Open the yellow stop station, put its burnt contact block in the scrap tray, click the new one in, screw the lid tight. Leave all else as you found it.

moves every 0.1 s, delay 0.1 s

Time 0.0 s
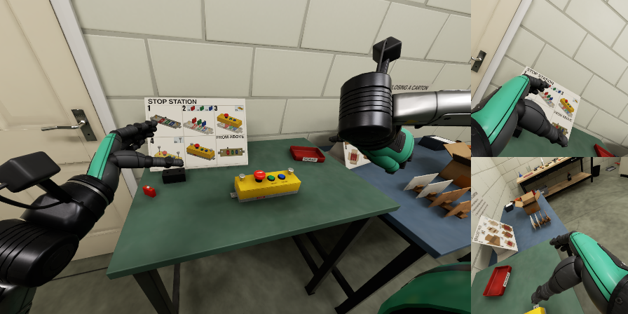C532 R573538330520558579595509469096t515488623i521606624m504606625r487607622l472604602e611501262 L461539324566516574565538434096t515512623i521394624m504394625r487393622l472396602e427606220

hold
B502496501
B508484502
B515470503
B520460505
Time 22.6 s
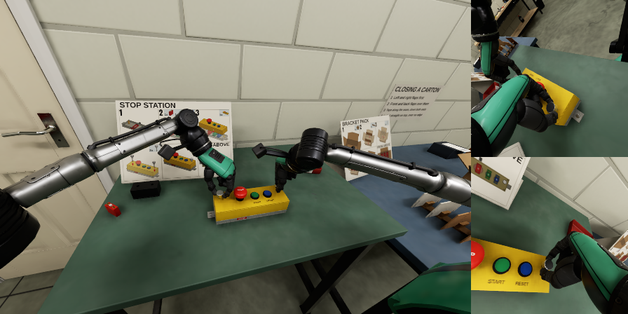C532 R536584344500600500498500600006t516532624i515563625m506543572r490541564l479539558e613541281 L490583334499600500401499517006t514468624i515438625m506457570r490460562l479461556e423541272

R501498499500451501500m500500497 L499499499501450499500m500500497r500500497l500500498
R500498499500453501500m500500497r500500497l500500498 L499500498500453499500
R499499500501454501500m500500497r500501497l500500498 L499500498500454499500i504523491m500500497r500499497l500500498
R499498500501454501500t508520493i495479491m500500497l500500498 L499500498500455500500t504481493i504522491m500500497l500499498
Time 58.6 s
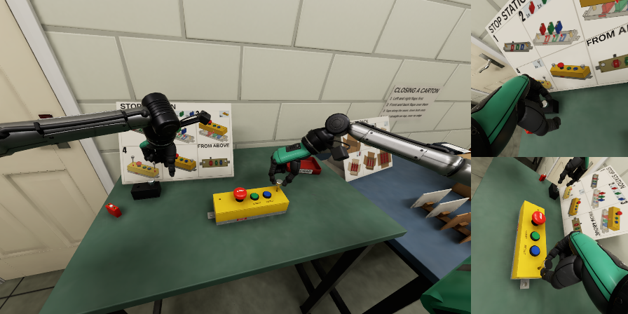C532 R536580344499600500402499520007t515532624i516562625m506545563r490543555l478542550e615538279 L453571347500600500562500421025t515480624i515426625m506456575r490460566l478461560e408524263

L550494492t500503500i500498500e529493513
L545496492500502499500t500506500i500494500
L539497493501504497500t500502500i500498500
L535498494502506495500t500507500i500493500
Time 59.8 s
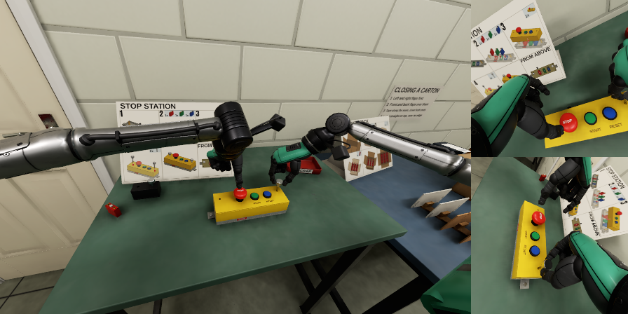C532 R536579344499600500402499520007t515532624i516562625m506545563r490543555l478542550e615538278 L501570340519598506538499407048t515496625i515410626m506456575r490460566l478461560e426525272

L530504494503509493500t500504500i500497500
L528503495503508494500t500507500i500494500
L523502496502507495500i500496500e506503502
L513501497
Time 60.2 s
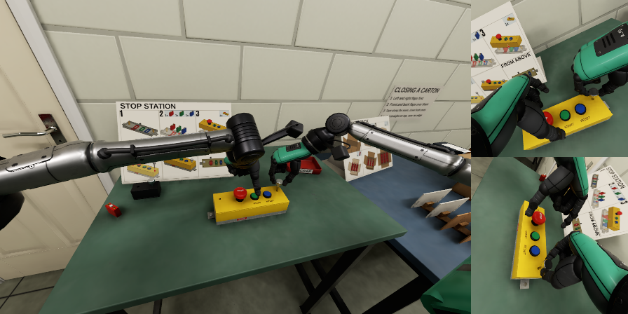C532 R536579344499600500402499520007t515532624i516562625m506545563r490543555l478542550e615538278 L514571338528596507526500403058t515503625i515404626m506456575r490460566l478461560e428529273

hold
hold
hold
hold
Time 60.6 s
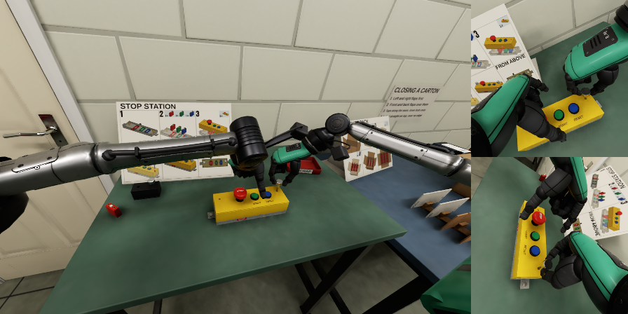C532 R536579344499600500402499520007t515532624i516562625m506545563r490543555l478542550e615538279 L516572337530595507524500403061t515505625i515401626m506456575r490460566l478461560e429529274

hold
hold
L499500500
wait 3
Lm500500501
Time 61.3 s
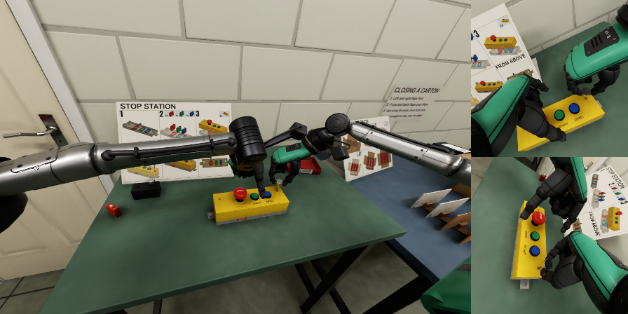C532 R536579344499600500402499520007t515532624i516562625m506545563r490543555l478542550e615538279 L516572337530595507524500403061t515505625i515401626m506456575r490460566l478461560e429529274

Lt500502500i502498500m499499513r499500504l501501501
Lt500504499i504495499m498483536r499498527l501502516
Lt500506499i505494499m498460547r497470552l499488540
Lt500505499i504495499m499445536r495440550l494456546
Lm500452516r498442528l492435527
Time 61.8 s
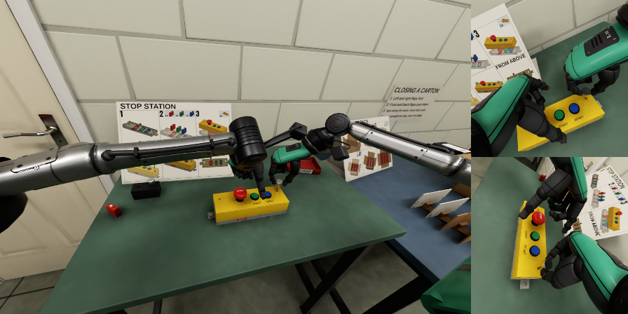C532 R536579344499600500402499520007t515532624i516562625m506545563r490543555l478542550e615538279 L516572337530595507524500403074t515509624i519397625m505443610r489458594l480463577e429529274

Lm500475502r500460505l492446504
Lm500488500r502483498l498474494
Lm500496500l500491496
Lm500497500
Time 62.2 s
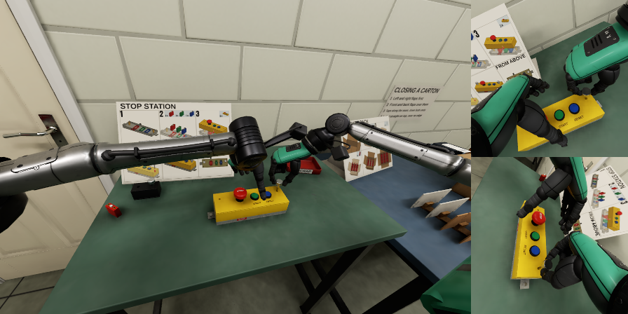C532 R536579344499600500402499520007t515532624i516562625m506545563r490543555l478542550e615538279 L516572337530595507524500403096t515512623i521395625m504396625r487397622l471399604e429529274

L500502500t500499500i501500500m500501499r500500499l501499499
L501512500r500501500
L501522499t500497501i500502501m500503500r500503500l500501500
L501529499
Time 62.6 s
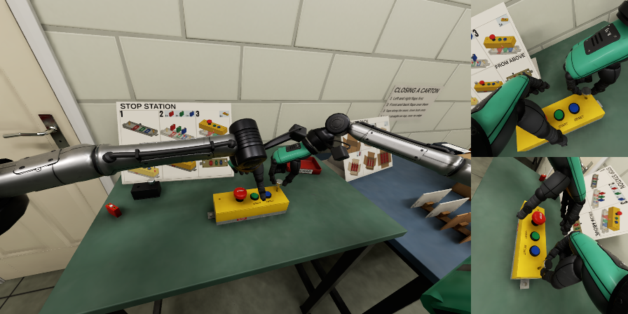C532 R536579344499600500402499520007t515532624i516562625m506545563r490543555l478542550e615538279 L516574337530595507524500403096t515511623i521396625m504395625r488394621l473399604e429530274

L501529500m500502500
L501525500r500501500
L500519499e499507500
L500515499e499504500
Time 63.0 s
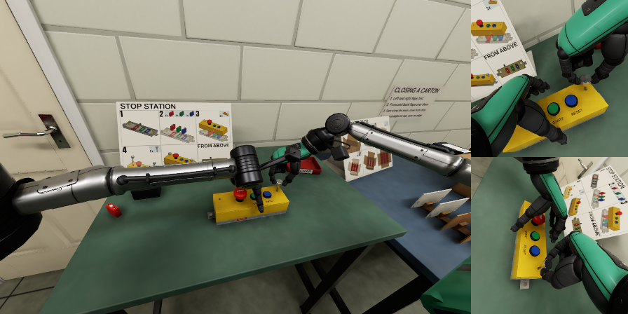C532 R536579344499600500402499520007t515532624i516562625m506545563r490543555l478542550e615538278 L516586337530595507524500403096t515509624i521398625m504398625r488397622l473401605e430536274

L500512500e500504500
L500507500
hold
hold
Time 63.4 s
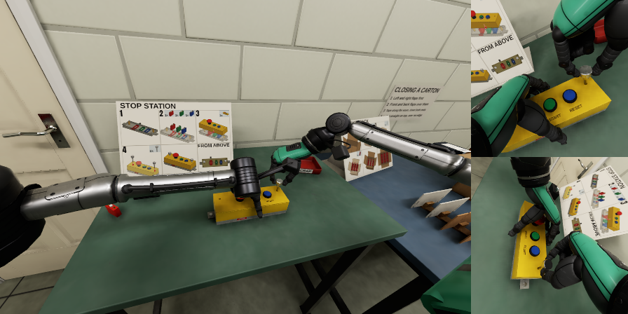C532 R536579344499600500402499520007t515532624i516562625m506545563r490543555l478542550e615538278 L517591337530595507524500403096t515509624i521398625m504398625r488397622l473401605e430538274

Lt500496500i500504500m500505500r500504500l499505502
Lt500490500i500509500m500510500r500510500
Lt500488500i500512500m500513500r500512500l499501500
L501500498500500499500t500489500i500511500m500511501r500512500
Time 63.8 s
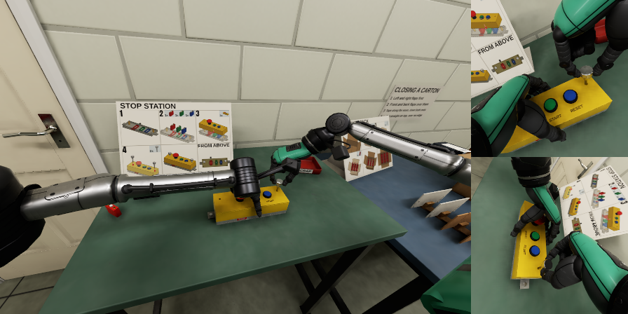C532 R536579344499600500402499520007t515532624i516562625m506545563r490543555l478542550e615538278 L516591338530595507524500403082t515502625i521405626m504404625r488404622l473406607e430537274

L501500498t500494500i500502500m500503500r500506500l499502501
Lt500493500i500502500m500501500r500505500
L501499498500500500500t501490500i500504500m500503499r500501500
L501495499t501489500i500505500m500505500l499501500
L501491499t501488500i500506500l500501500
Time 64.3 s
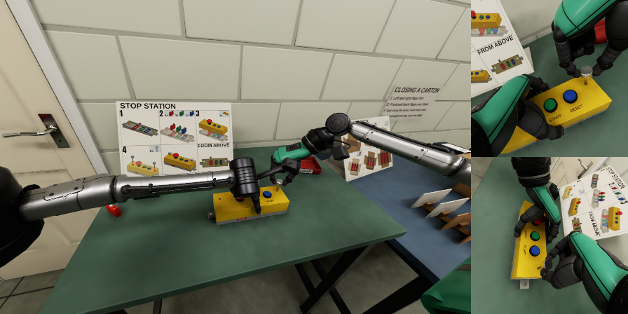C532 R536579344499600500402499520007t515532624i516562625m506545563r490543555l478542550e615538278 L516591337530595507523500403071t515496624i521410626m504410625r488411622l473406608e429538274

L500488499t501487500i500507500m500506500r500502500
L500490499t501485500l500502501
L501493499t501484500i500507500
Lt501482499i500508500r500502500
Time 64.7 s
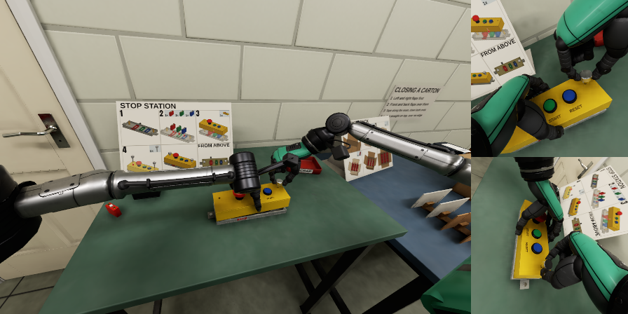C532 R536579344499600500402499520007t516532624i516562625m506545563r490543555l478542550e615538278 L516587337530595507523500403070t515496624i521411625m504411625r488411622l473408608e429536274

hold
Lt500480499i500509500m500506499r500503500
hold
Lt500479499i500511500m500508499l500501500
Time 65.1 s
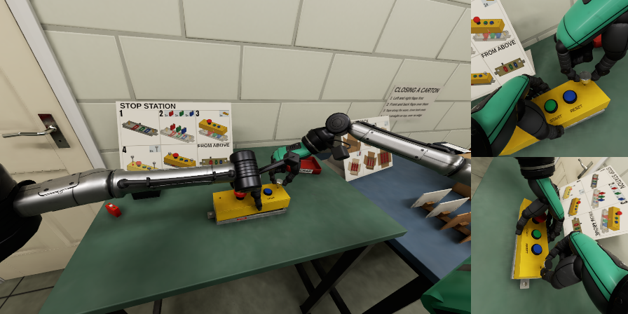C532 R536579344499600500402499520007t516532624i516562625m506545563r490543555l478542550e615538278 L517587337530595507523500403069t515495624i521411625m504411625r488411622l473409609e429536274

Lt501477498i500512500
hold
Lt501475498i499513500r500504500l499502501
L500500500500501500500t501474498m500509499l499503501
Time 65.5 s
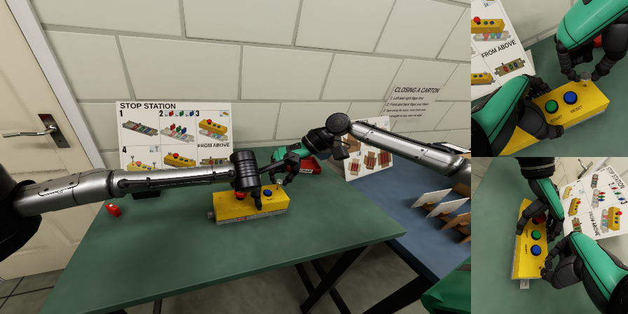C532 R536579344499600500402499520007t516532624i516562625m506545563r490543555l478542550e615538278 L517587337530595507523500403069t515495624i521411625m504411625r488411622l473410609e429536274

L500502500500502500500t501473498i500514500
L499504500500502500500t501471497i500515500l500501500
L499505499t500470497m501509499r500504500
Lt499469496i500516500m501510499
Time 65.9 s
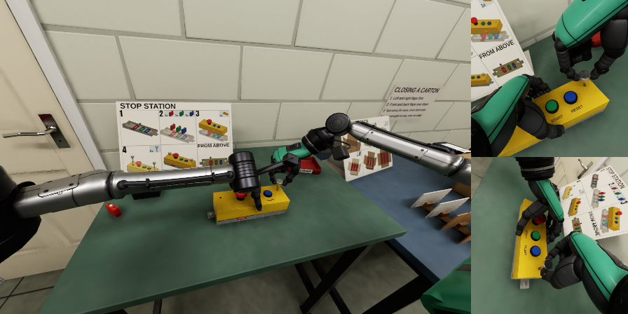C532 R536579344499600500402499520007t515532624i516562625m506545563r490543555l478542550e615538279 L517588337530595507521501402069t516495624i521411625m504412625r488412621l472412609e429537274

hold
L499500500
hold
Rt503523491
hold
Lt498468496l501501500
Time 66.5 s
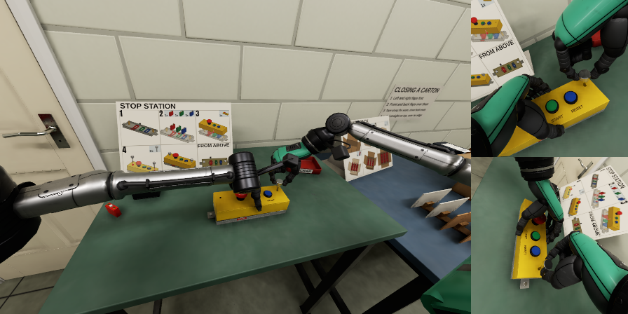C532 R536579344499600500402499520007t516532624i516562625m506545563r490543555l478542550e615538278 L517588337530595507521501402068t516495625i521411626m504412625r488412621l472412609e429537274

hold
Lt498484499i500508500m500505500r500502500l500501500
Lt501500500i500500501m500501500r500500501l499500500
Lt500501500i500499500m500499500r500499500
Lt500501500i500498500m500498500r500498500l500498500
Lt499501500i500498500m500498500r500497499l501500500
Lt499502500i500497500m500497500r500497500l500498500
Lt499507500i500495500m500495500r500493500l499492497
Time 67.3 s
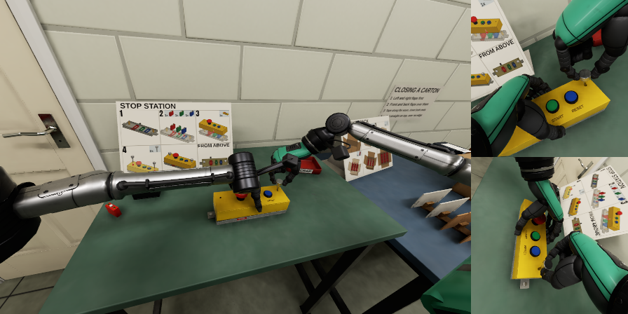C532 R536579344499600500402499520007t516532624i516562625m506545563r490543555l478542550e615538278 L516588337530595507521500402074t517497624i521409626m504409625r488410622l473410609e429537274

Lt499505500i500497500m500495500r500495500l499492497
Lt499503500
Lr500499500
L500501500
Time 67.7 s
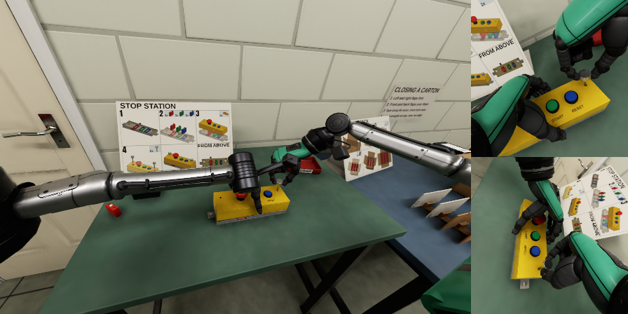C532 R536579344499600500402499520007t516532624i516562625m506545563r490543555l478542550e615538278 L516588337530595507521500402084t516503624i521404626m504404625r487404621l472404606e429537274

L501505500500499501500
L501508500499498502500
L501508500499498503500e505507501
L501506499e505507501
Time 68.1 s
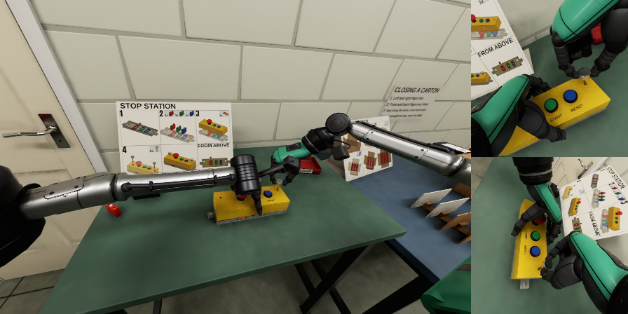C532 R536579344499600500402499520007t516532624i516562625m506545563r490543555l478542550e615538278 L517590337529596507522500403084t515503624i521405626m504404625r487403622l472403606e430538274

Le502504500
hold
hold
hold
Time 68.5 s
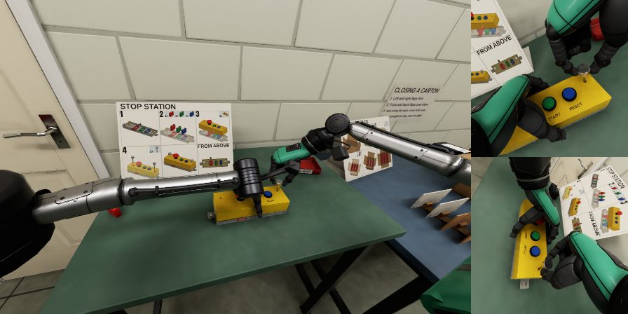C532 R536580344499600500402499520007t516532624i516562625m506545563r490543555l478542550e615538279 L517592337527596506523500403084t515503624i521405626m504404625r487403622l472403606e431540275

Lt500495500i500504499m500505500r500505500l500501501
Lt500490500i500509499l500506503
Lt500494500m500505500r500505500l500501500
Lt500496500m500505500r500505500l500497498
Lt500501500i500501500m500505500r500505500
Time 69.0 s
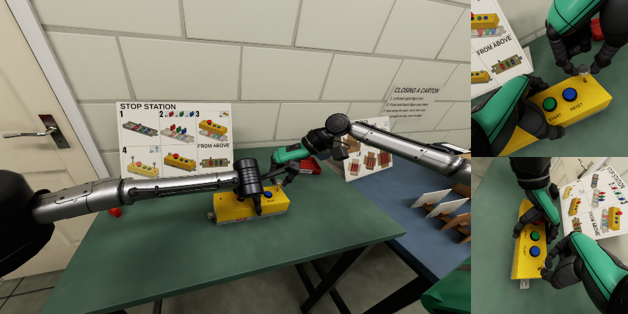C532 R536580344499600500402499520007t516532624i516562625m506545563r490543555l478542550e615538279 L517592337527596506523500403073t515497624i521411625m504409625r487408622l472406607e431540275

Lt500487500i499509501m500503500r500507500l500508503
Lt501472498i499516500m500505500l500512504
Lt502460494i499521499m500508499r500505500l500512504
Ll500505501
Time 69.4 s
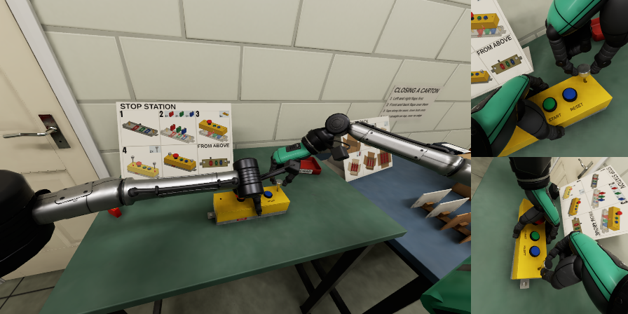C532 R536580344499600500402499520007t516532624i516562625m506545563r490543555l478542550e615538279 L517592337527596506523500403070t515496624i521412625m504412625r487413622l472409608e431540275

Lt502461494i500523498m500509499r500505500
L499498500t501461494
L499495500500500499500t501462494
L498491500500501498500t500463494i500522498
L498489500501501497500
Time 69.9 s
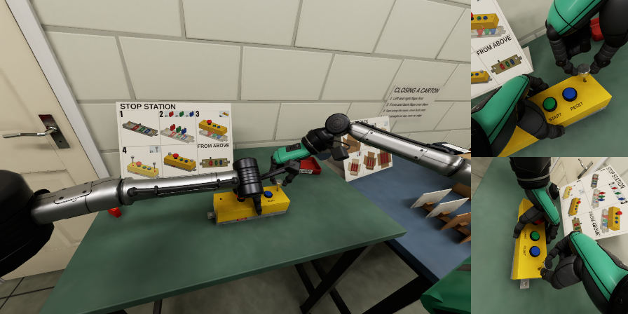C532 R536580344499600500402499520007t516532624i516562625m506545563r490543555l478542550e615538278 L517591337528596506523500403068t516495625i521412625m504412625r487413622l472412609e431540275

L499492500t500464495i500521498m500508499r501505500
L500496500t500466495i500520498
L500498500m500507499
Lt500467496i500519499
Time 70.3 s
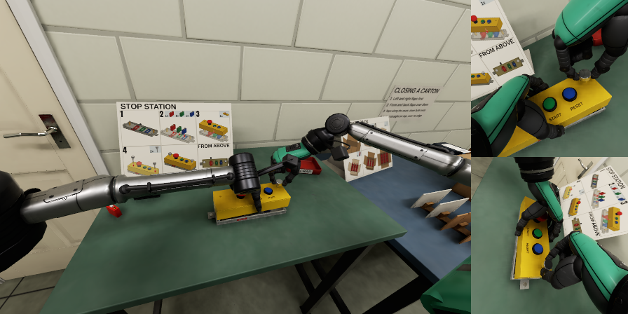C532 R536579344499600500402499520007t516532624i516562625m506545563r490543555l478542550e615538279 L517589338530595507522500402068t516496625i521412625m504412625r487413622l472412609e429539274

Lt499468496r500504500
Rt501512497i502488497 Lt499469497i500518499l500501500
Rt500499500i500499500
Ri500501500 Lt499468496
